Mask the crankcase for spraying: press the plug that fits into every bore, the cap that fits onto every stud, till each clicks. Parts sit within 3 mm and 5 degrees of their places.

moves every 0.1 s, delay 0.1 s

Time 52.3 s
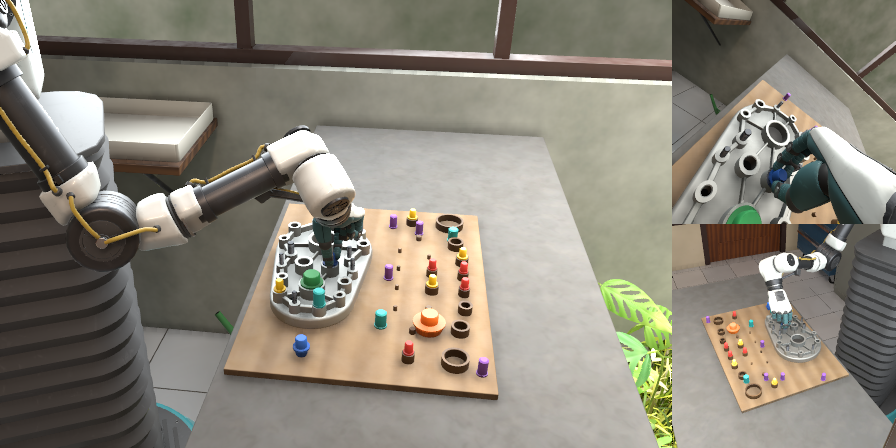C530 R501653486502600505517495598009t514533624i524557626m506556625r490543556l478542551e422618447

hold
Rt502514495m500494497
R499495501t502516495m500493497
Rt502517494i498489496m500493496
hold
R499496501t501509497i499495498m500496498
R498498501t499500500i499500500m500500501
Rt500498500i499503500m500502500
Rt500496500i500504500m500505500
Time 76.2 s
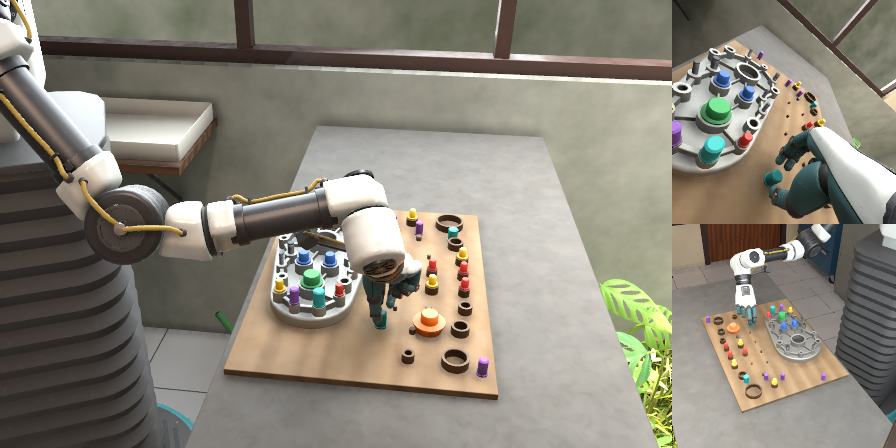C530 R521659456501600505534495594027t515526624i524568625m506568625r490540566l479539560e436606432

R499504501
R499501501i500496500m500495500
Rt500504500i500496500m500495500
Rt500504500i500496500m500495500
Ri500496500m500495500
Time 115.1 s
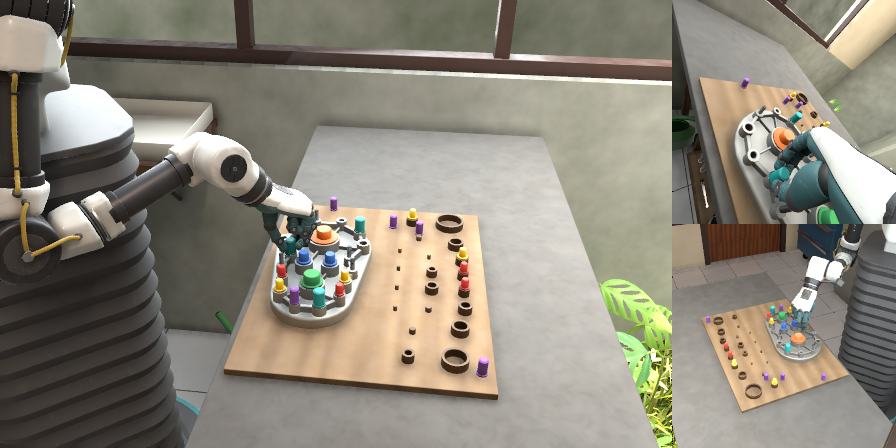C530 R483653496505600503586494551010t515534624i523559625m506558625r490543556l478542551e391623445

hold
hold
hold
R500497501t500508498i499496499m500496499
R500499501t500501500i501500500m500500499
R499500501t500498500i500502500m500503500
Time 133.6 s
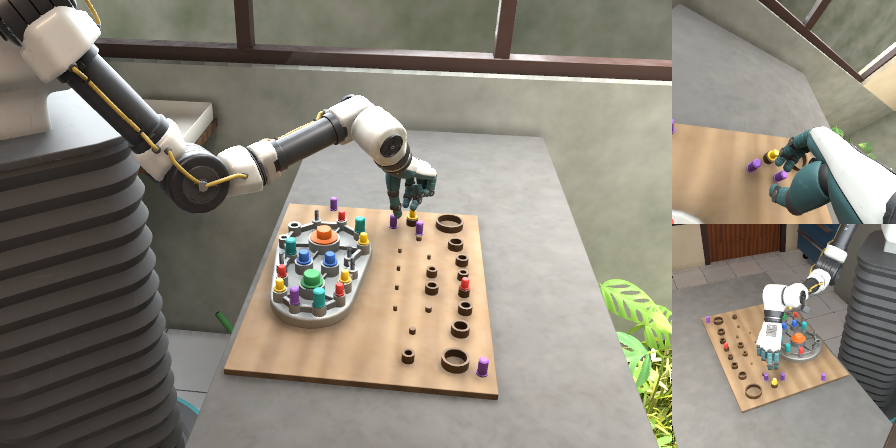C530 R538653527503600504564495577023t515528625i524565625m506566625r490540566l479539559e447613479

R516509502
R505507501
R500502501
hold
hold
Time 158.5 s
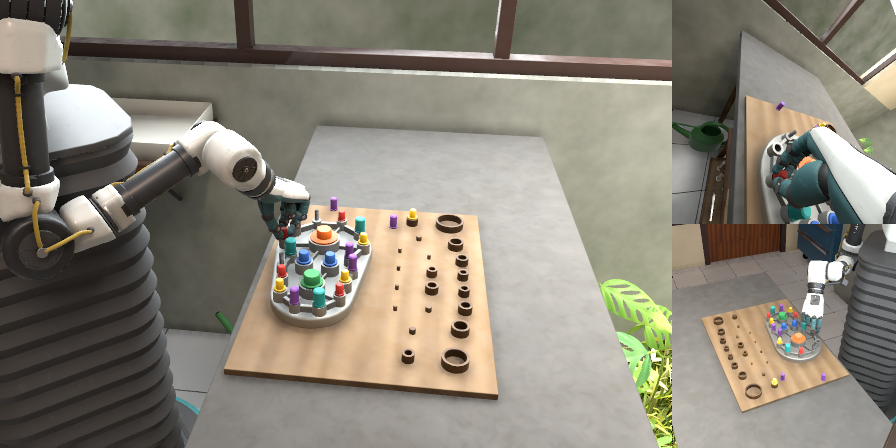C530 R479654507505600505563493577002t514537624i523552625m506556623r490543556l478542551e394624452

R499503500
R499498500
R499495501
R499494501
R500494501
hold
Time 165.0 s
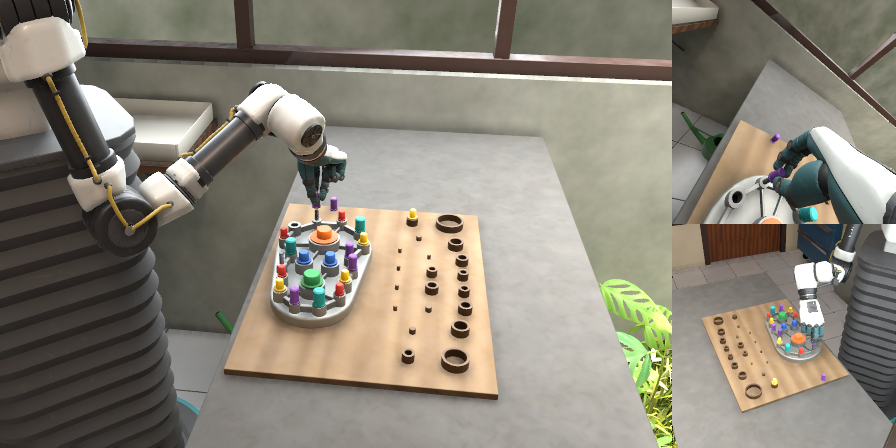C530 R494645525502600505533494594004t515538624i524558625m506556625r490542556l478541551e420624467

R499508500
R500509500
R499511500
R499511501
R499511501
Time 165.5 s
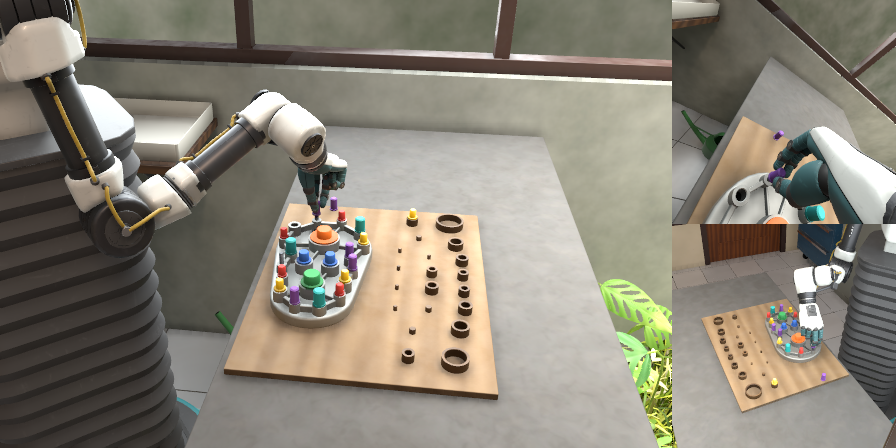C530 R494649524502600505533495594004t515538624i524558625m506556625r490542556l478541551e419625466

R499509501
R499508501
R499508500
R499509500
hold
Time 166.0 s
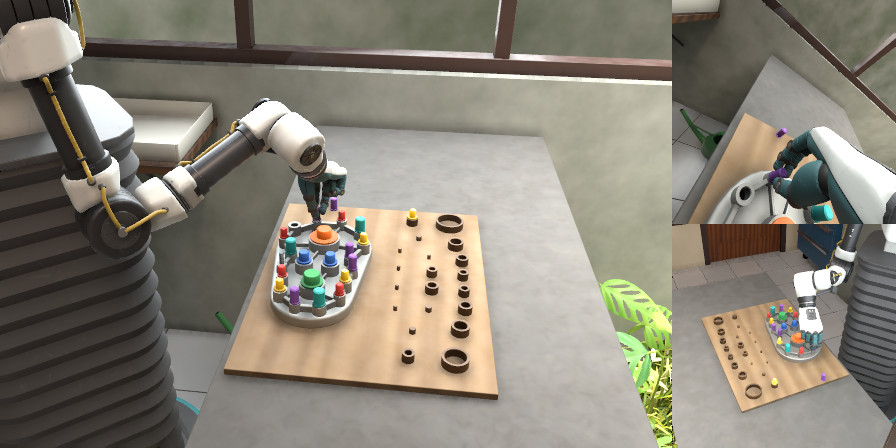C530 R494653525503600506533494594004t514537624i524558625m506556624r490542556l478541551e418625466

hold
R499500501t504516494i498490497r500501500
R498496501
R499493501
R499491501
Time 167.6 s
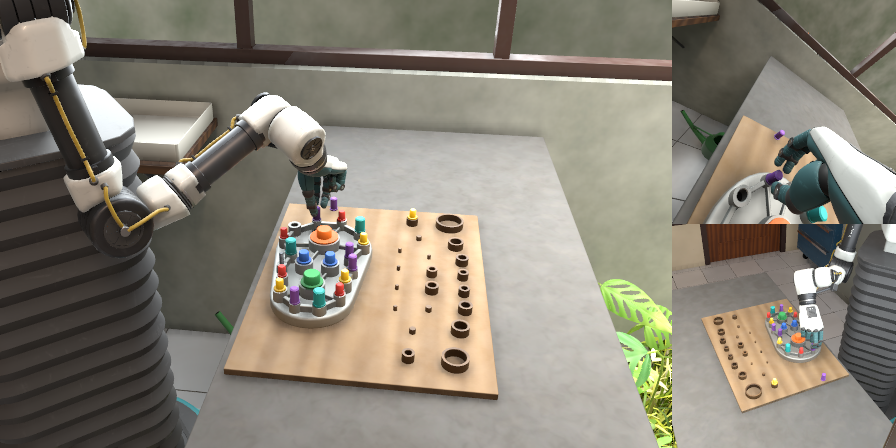C530 R494648525502600505533494594023t515528624i524566626m506566625r490540559l478540554e421624467

R546496512499501500500t500501500m500498500r500500503l501499504
R551499514r500500502l501499504
R552501515r500500502
R551503514500500500500r500500502
R551504514r500500502l500500501
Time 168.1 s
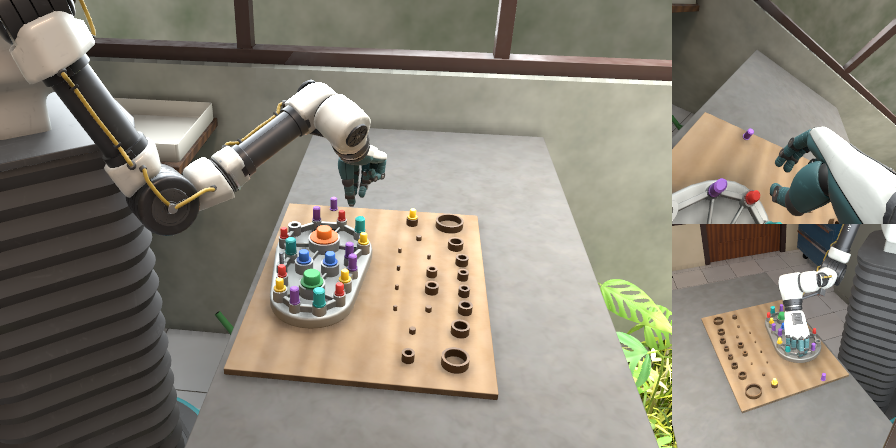C530 R517647531502600504534495594021t515529624i523565626m506565625r490540564l479539559e441616477

R550505513r500500502
R545506512
R539508511
R526511507
R514512504
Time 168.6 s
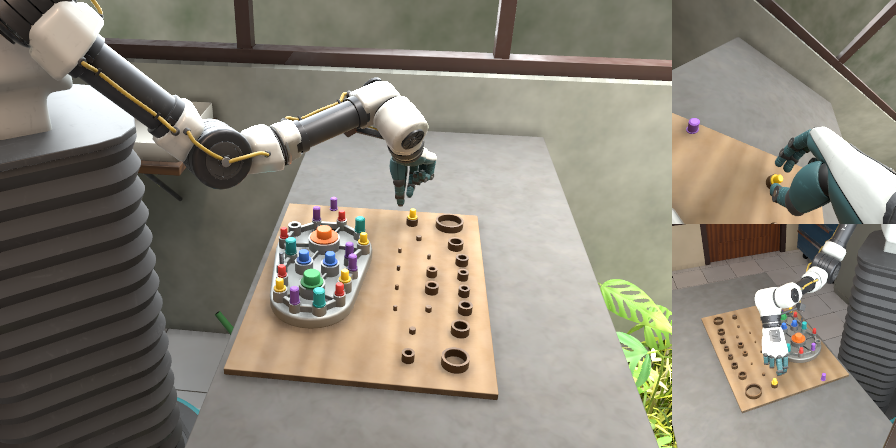C530 R538651536501600505534495594022t515529624i523565626m506565625r490540566l479539560e457603486

R503509501
hold
hold
hold
R499503500
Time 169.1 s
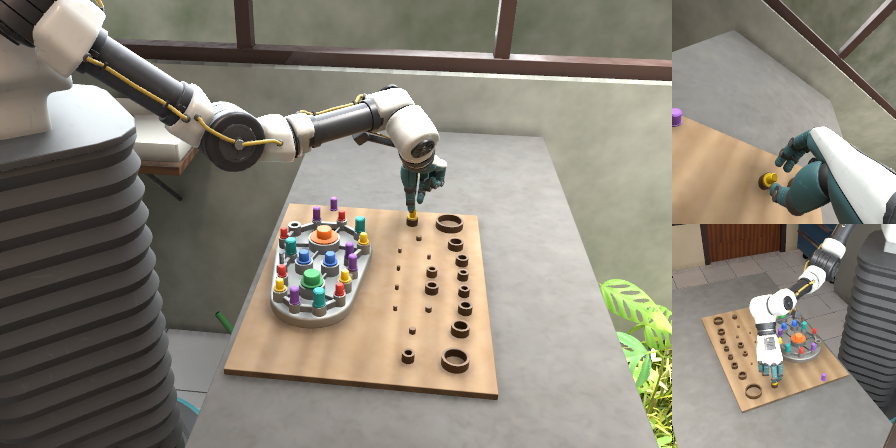C530 R542654537502600505534495594022t515529624i523565626m506565625r490540566l479539560e460599488

R498508500
R498511500
R498510501t500505500i500494499m500496500
R499506501
R498502500t500505500i500494500m500496500
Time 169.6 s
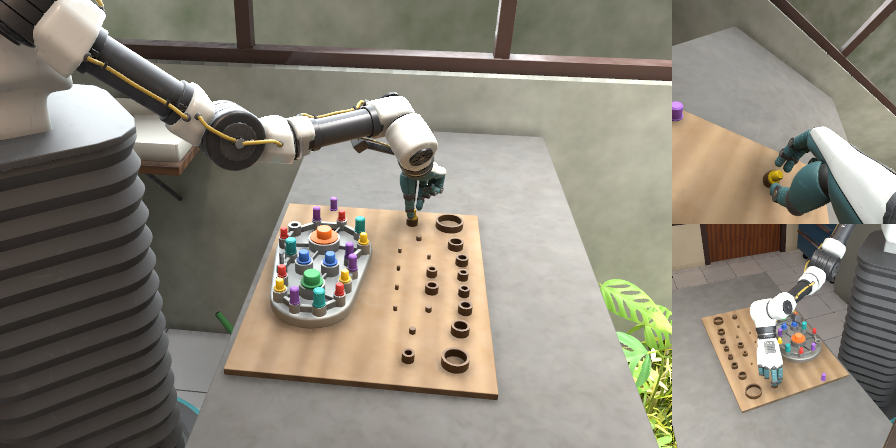C530 R542659537502600505534495594020t515529624i523564626m506564625r490540566l479539560e460599489

R499499500t500504500i500496500m500495500
R498499500t500504500i500496500
Rt500504500i500495500m500495500
Rt500499500i500495500m500495500
Rt500504499i500499499m500499499
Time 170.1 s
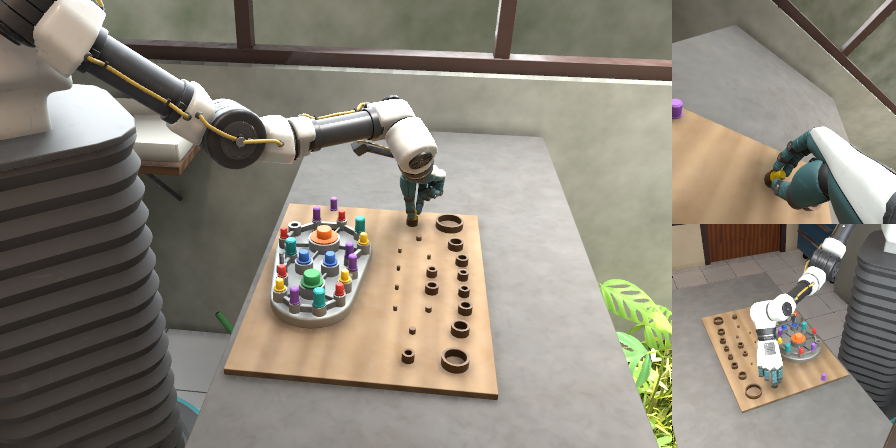C530 R542660538502600505534495594007t515535625i524556626m507558626r490540566l479539560e460598489

R499497500t501511496i499497498m499497498r500501498l500500498
R499488499t502519493i498495497m499495496r500500497l501500497
R497478499i498493497m499493496
R485472496500499500500i498492497r500500497l501501497
R472473492500498500500t501514495i499491497m500493497r500500497
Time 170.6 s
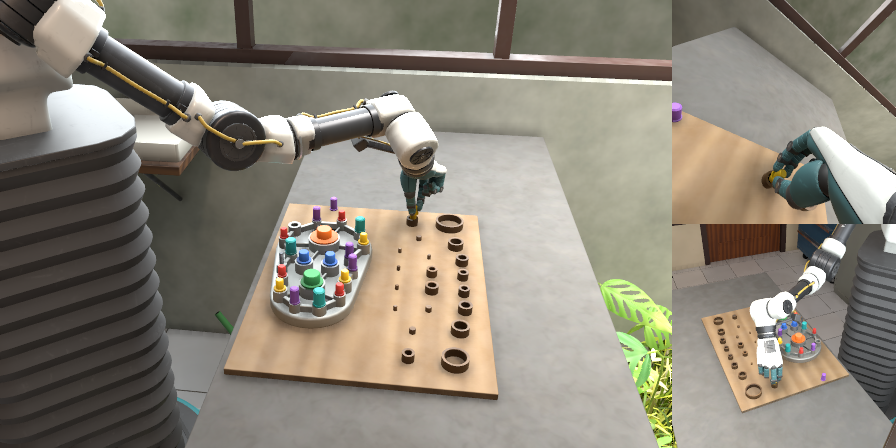C530 R542656537502600505534495594004t515538623i523556625m506557625r490540563l479539557e460599488

R459476487500497500500l500500498
R451479485500496500500r500500497l500500498
R446482484500495501500
R444484484500495501500i498493497r500501497l500501498
R444486483500495501500
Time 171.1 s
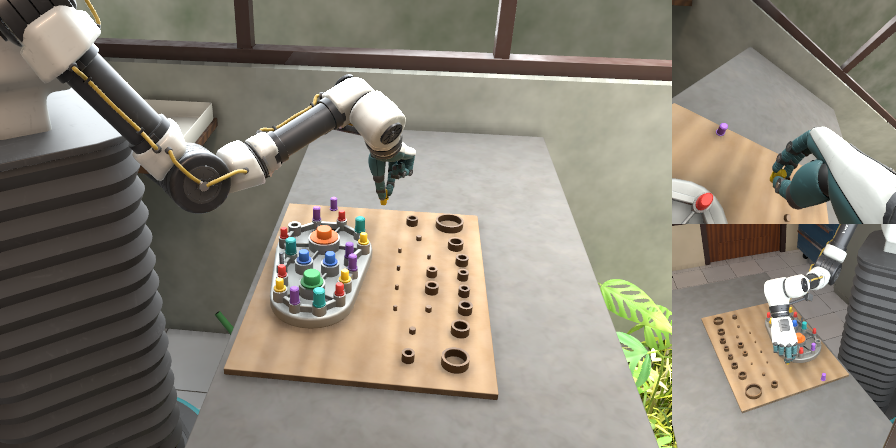C530 R524646531503600505529495595003t515538624i524555625m506557625r490540559l479540554e445614477

R444488483500495501500
R444491483500495501500m500492497r500501498l500501498
R444494483500496501500
R447501484500496501500
R453509486500496501500r499502499
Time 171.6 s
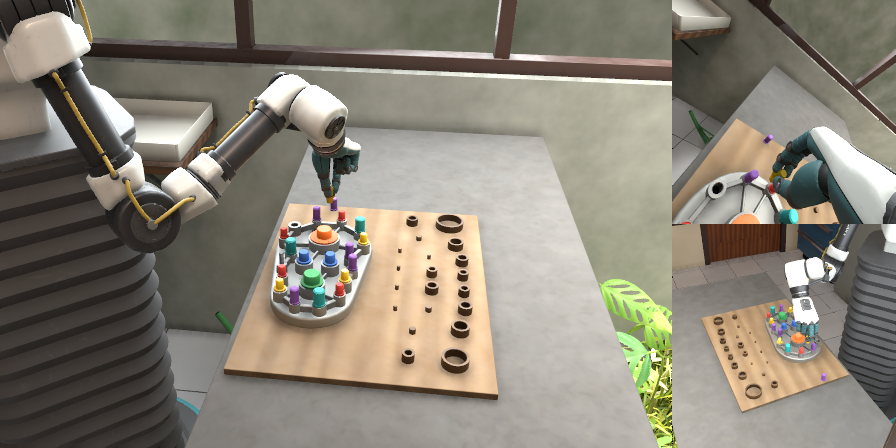C530 R497641523502600505522494597003t515538624i524555625m506557625r490542556l478541551e428622462

R467516491500496501500
R482520496
R494515500
R499508501
R500501501
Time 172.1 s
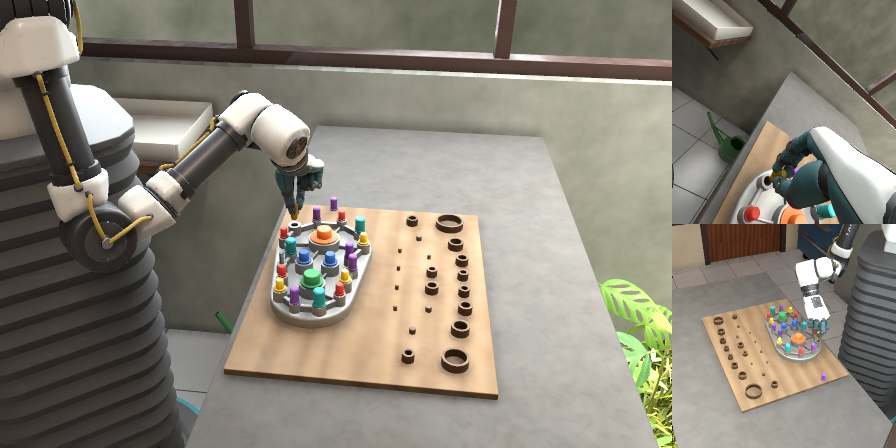C530 R483648519501600505518494598003t515538624i524555625m506557625r490543556l478541551e415624456

hold
hold
R499501500
R499503500
R499506500
R499508501
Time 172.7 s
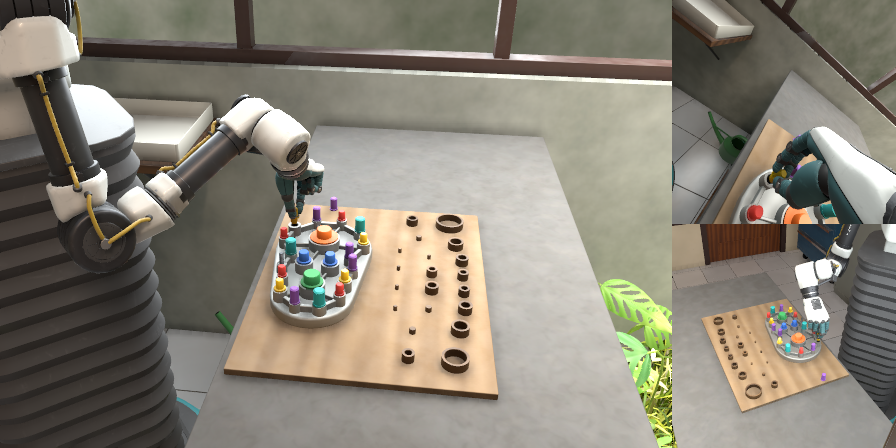C530 R483649518501600505518495598003t515538624i524555625m506557625r490543556l478541551e415624455

R499510501
R499511501
R499511500
R499510500
R499512500
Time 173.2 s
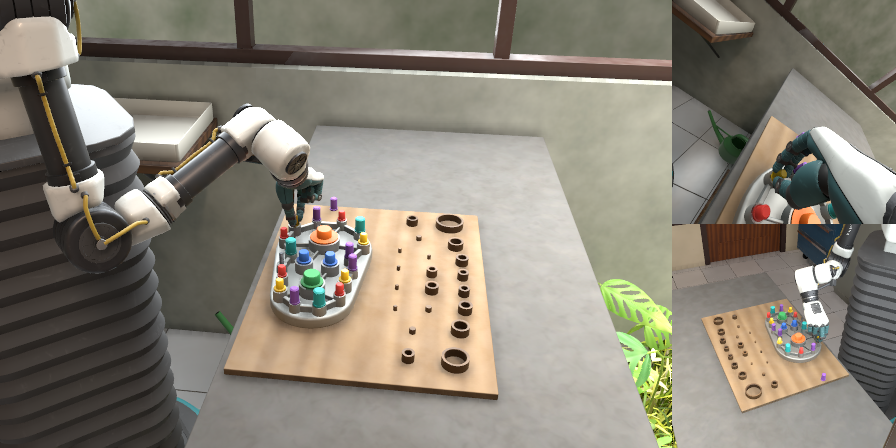C530 R483653519502600506518494598003t515538624i524554625m506557625r490543556l478541551e413625456

R499513500
R499513500t502516494i498494498m499493497
R499511499
R499507499
R500502499
R500498500
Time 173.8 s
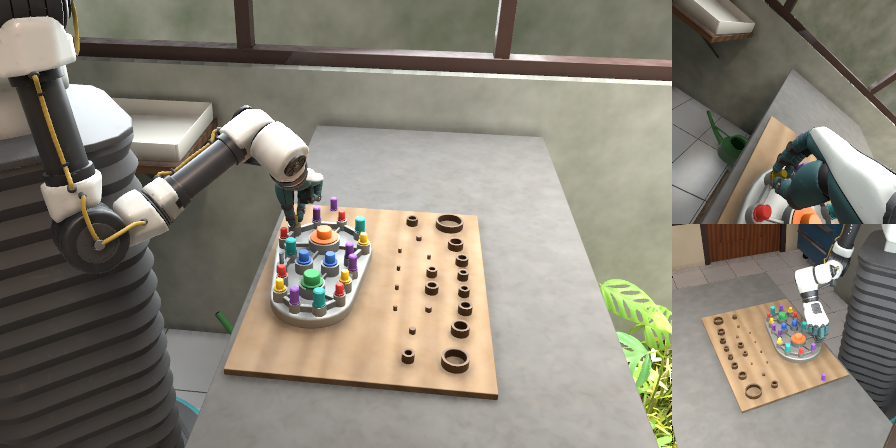C530 R483654519502600506518493598003t515538623i524554625m505556624r490543556l478541551e413625455

R500495500
R499495501
R499495501
hold
hold
R500497501t501507498i499496499m500496498
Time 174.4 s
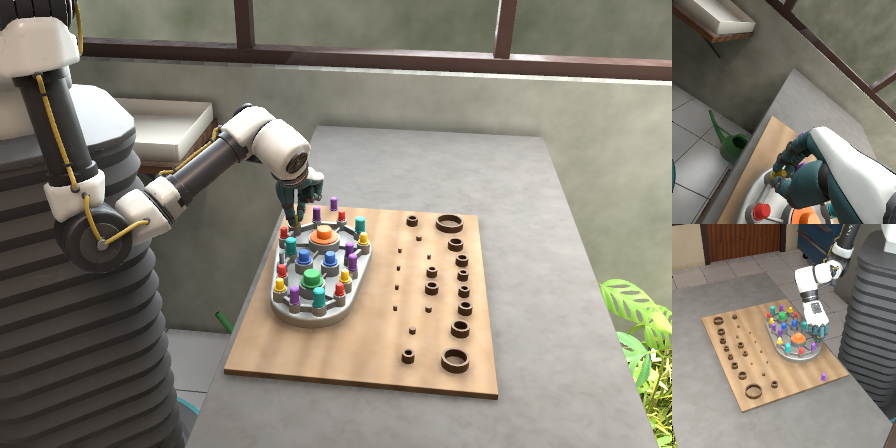C530 R483653518501600505518495598003t515538623i524555625m505557625r490543556l478541551e413625455

R500498501t500499500i500499500m500499500
Rt500498500i500502500m500502500
R499497500t500496500i500504500m500504500
R499490500t500493500i500509500m500508500r500499502l500499501
R501482503499499500500t500498500i500503500m500502500
R508479516499497500500t500495500i500506500m501505500r500498506l501498505
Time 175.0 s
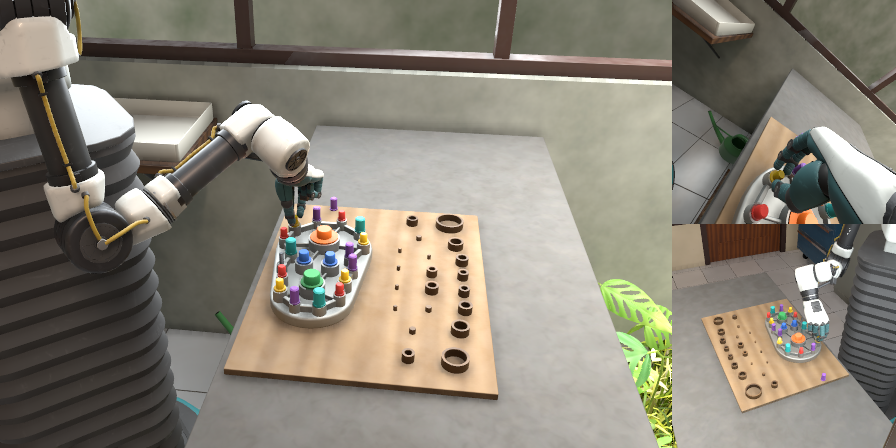C530 R483651518501600506518494598015t515532624i524562625m505563625r490543557l478541551e413625455

R516484531500495500500r500499504l501499504
R522493543500494501500m501503500
R525501548500493501500r500498503l500500502
R526507549500493500500t500499501r500498504
R526511548500493499500l500500502
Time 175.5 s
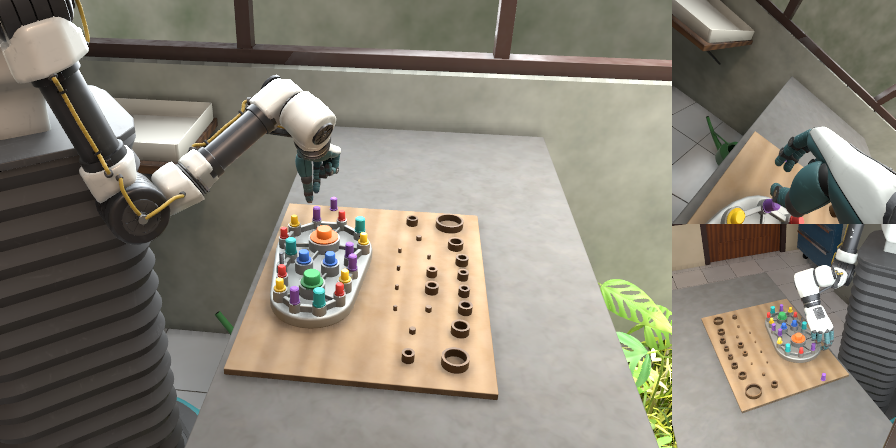C530 R492647535500600505509495599022t515529624i524566625m506566625r490540562l478539556e423623474

R523513543499494499500
R519514537500495499500r500501501l501500502
R512515525500496499500r500501501
R506515513
R502510504l500500501
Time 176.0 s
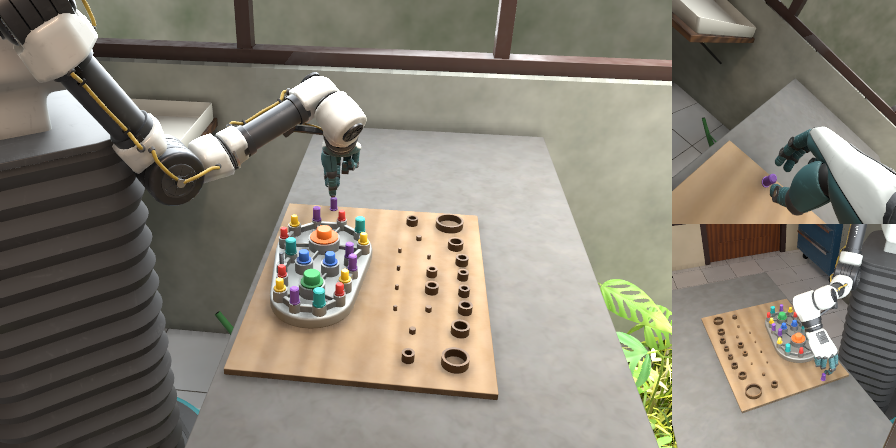C530 R502654552499600505499495600023t515528625i524566625m506566625r490540566l479539559e434616493

hold
hold
R499498500500500500500
hold
R499501500
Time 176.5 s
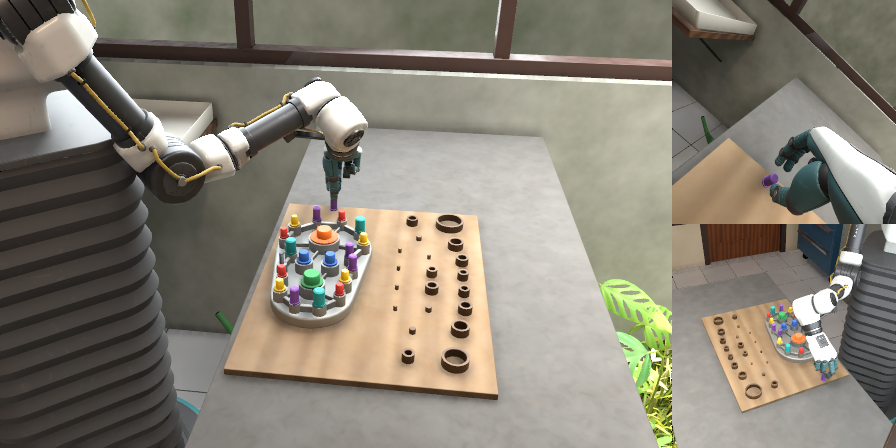C530 R502656553500600505499495600023t515528625i524566625m506566625r490540566l478539559e434616493

R499506499
R498510499
R499510499
R499508500t500507500i500495500m500495500
R499505500
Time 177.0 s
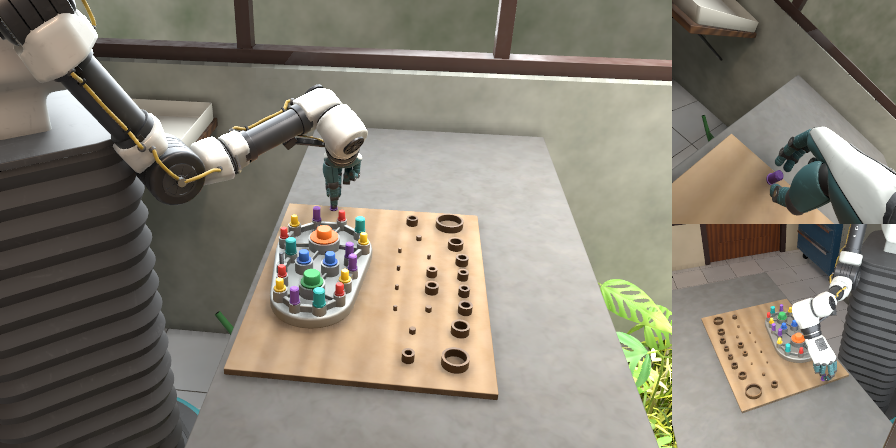C530 R502660552500600505500495600023t515528625i524566625m506566625r490540566l478539559e434616493

Ri500495500m500495500
Rt500506500i500494500m500495500
Rt500506500i500495500m500495500
Rt500504500i500494500m500495500
Rt501505498i499497499m500498499
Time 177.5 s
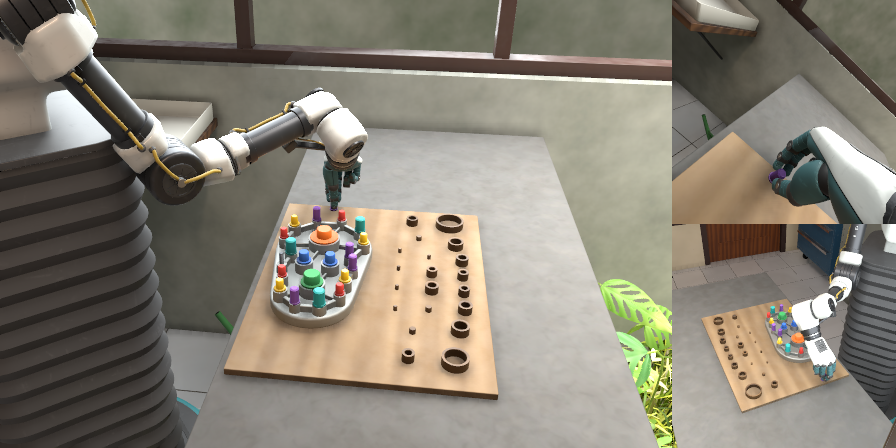C530 R502661552500600505500495600008t514536626i524558626m506559626r490540566l478539559e434616493

Rt502512496i498495498m500496498r500500498l501500499
R499494501t502518493i498493497m499494496r500500497l501500497
R499484501
R498471496501498500500i498491497m499493497r500500497l501500497
R495462488500493500500t502514495r500500497l501500498
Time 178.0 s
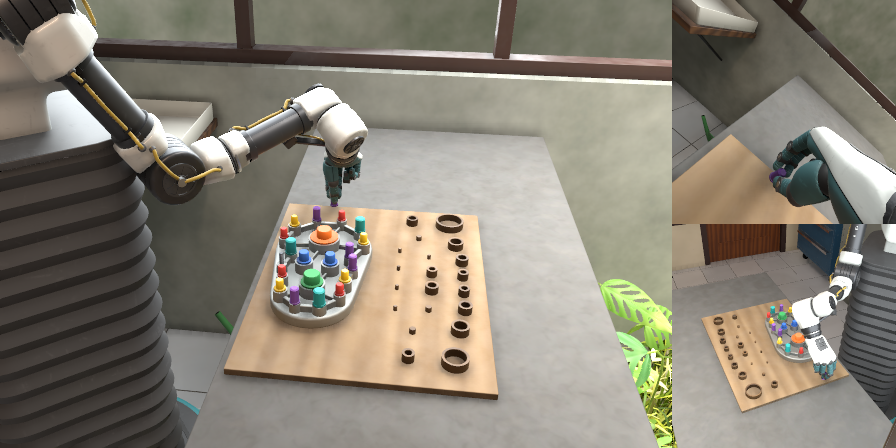C530 R502658553500600505499495600004t515539624i524558626m506557625r490540563l479539557e434616493

R491461475500489500500t502515495i498490496l500500498
R486468463500486500500t502516494i498489496m500493497r500500497l500500498
R483478452500485501500l500500498
R481485447500484501500t502517494r500501497l500501498
R481490446500484501500l500501498
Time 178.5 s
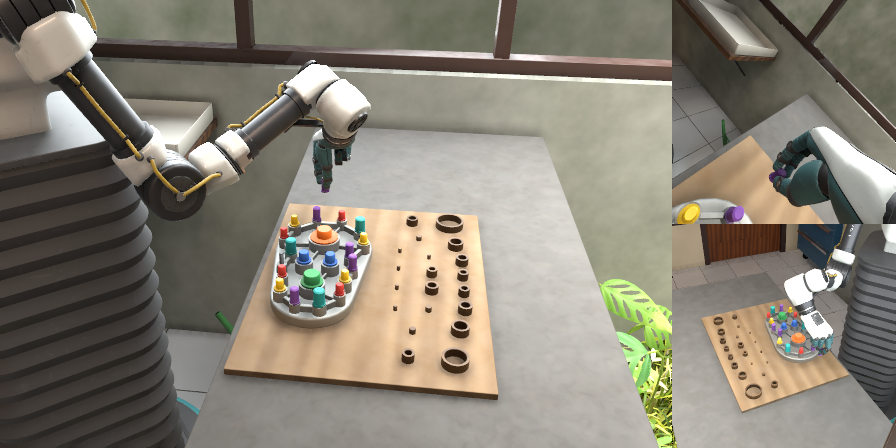C530 R497643537499600505480495598003t514539624i524557626m506557625r490540559l479540553e436618482

R480494446500484501500
R480496445499485501500r500501499l500501499
R480498445499485501500
R480499446500485501500
R480501446500484501500r500501499l500501499
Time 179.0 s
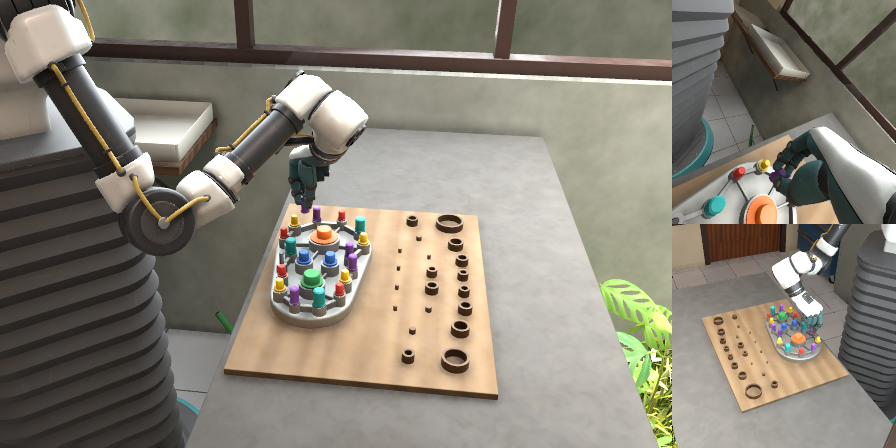C530 R488641511498600504456495590003t514539624i524557626m506557625r490541557l478541552e438616452

R481501448500485500500
R483502452500486500500
R486504462500489501500
R491507475500493501500
R495507489
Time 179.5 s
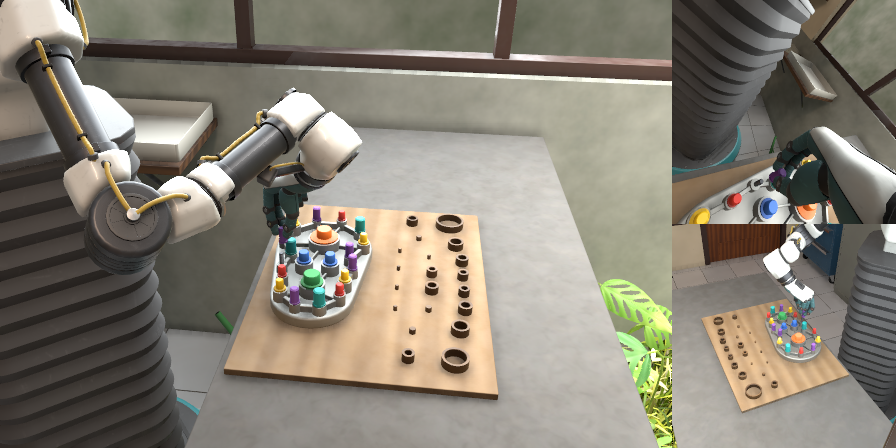C530 R480643488497600504437495577003t514539624i524557626m506557625r490542556l478542551e439602421

R498504496
R499501500499499501500
hold
hold
hold
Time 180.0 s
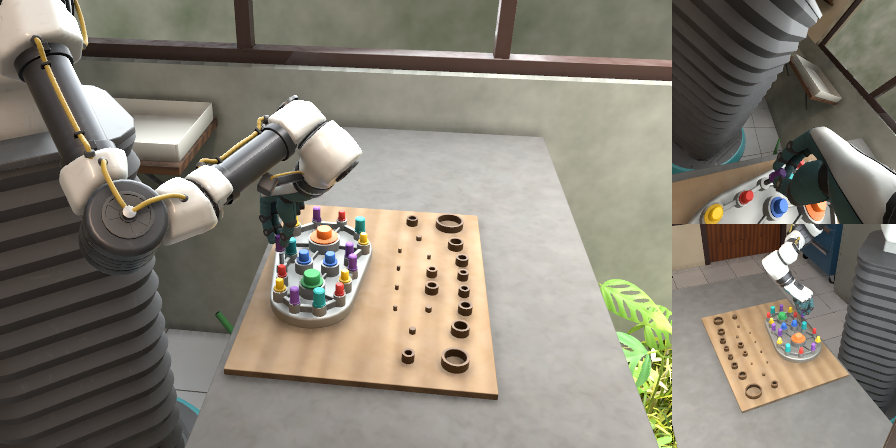C530 R480645486496600504435495576003t514539624i524558626m506557625r490542556l478542551e438600419

R500498501
hold
hold
R501499502
Ri497488496r499501499
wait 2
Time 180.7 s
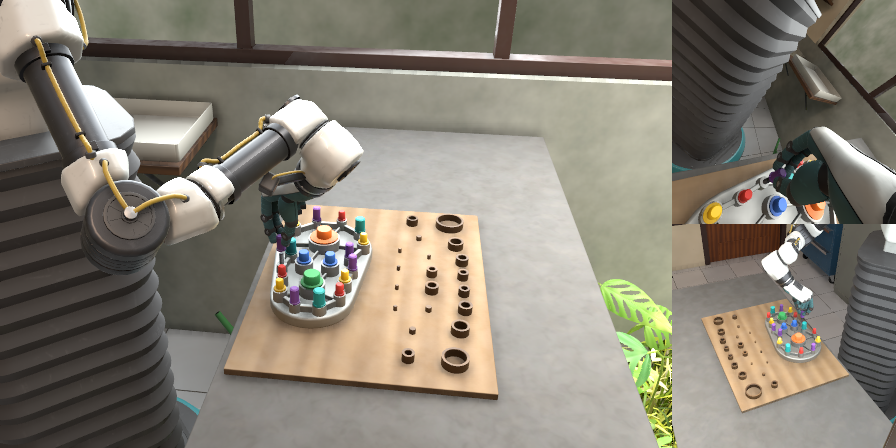C530 R480645486496600504435495576004t514539624i524558626m506557625r490543556l478542551e438601420

R499501500
R499503500
R499506500
R499508501
R499510501
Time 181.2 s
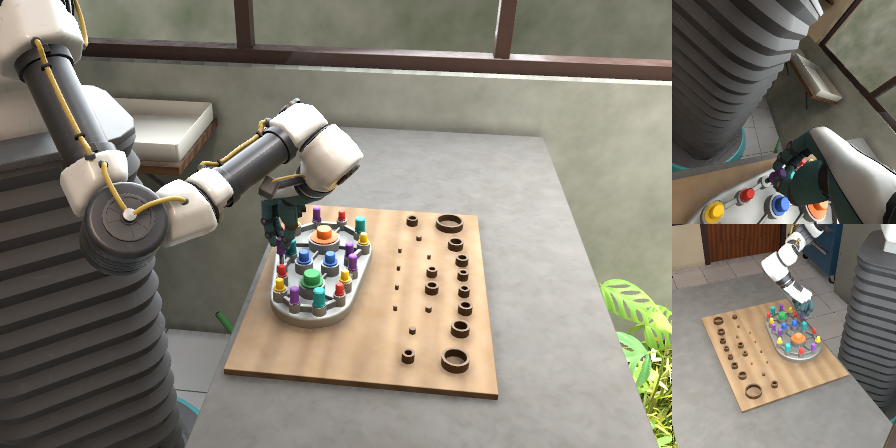C530 R480647486496600504435495576004t514538624i524558626m506557625r490543555l478542551e437602421

R499511501
R499511501500500499500
R499511501
R500509501
R500507500
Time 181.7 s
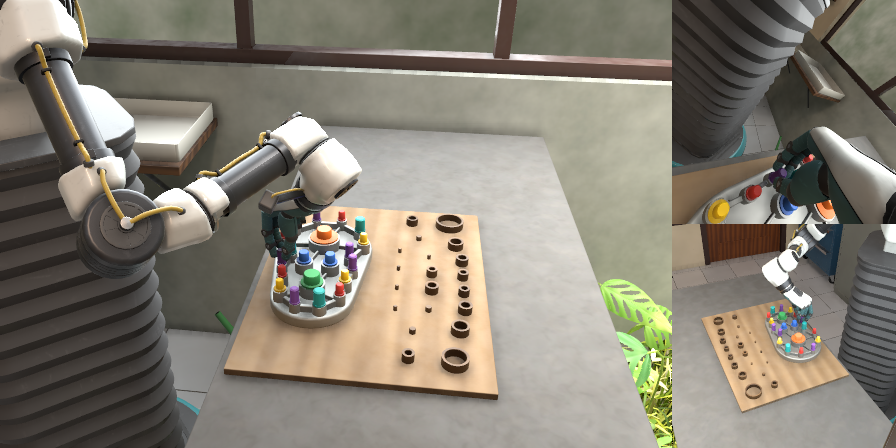C530 R480652486497600504435495576004t514538624i524557626m506557625r490543555l478542551e435605423

R500507500
R499508500
hold
R499504500t505517494i497488495m500494498
R499499500
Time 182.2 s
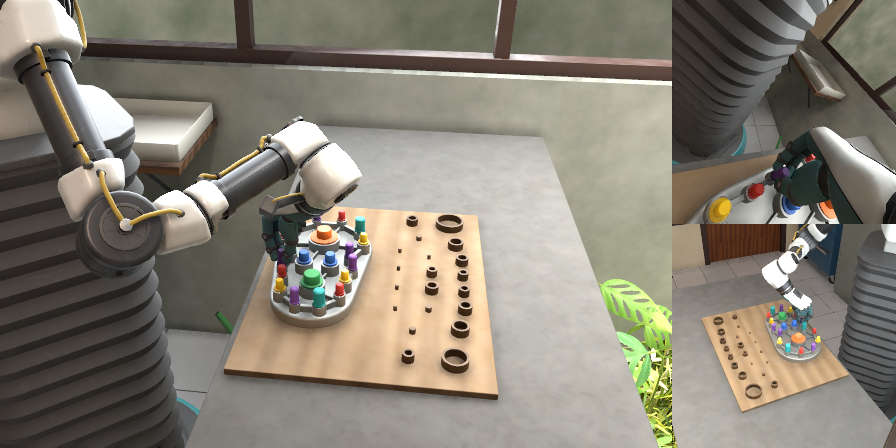C530 R480654486497600504435495576003t513538624i524557626m505556624r490543555l478542551e435606424

R499495500
R499493500
R499491501
hold
hold
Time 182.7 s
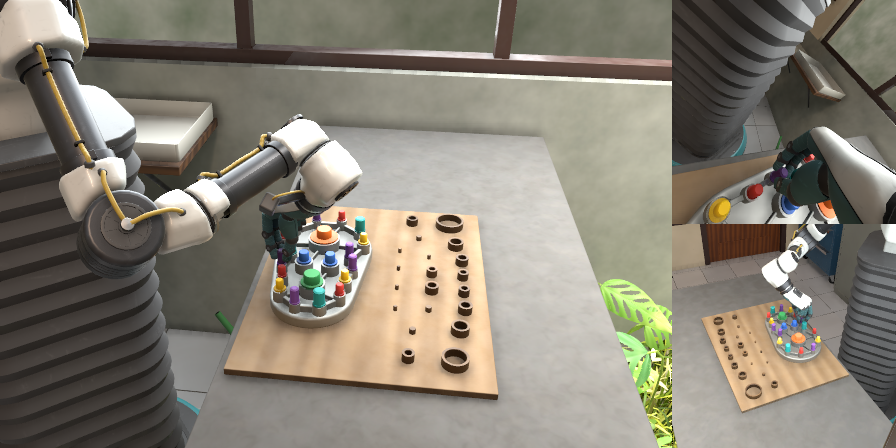C530 R480652486497600504435495576004t513538624i524558626m505557626r490543555l478542551e435605423

R499494501
hold
hold
R499497500t503509497i499493497m500496498
R499499500t499500500i500499500m500500501
Rt500498500i500502500m500502500
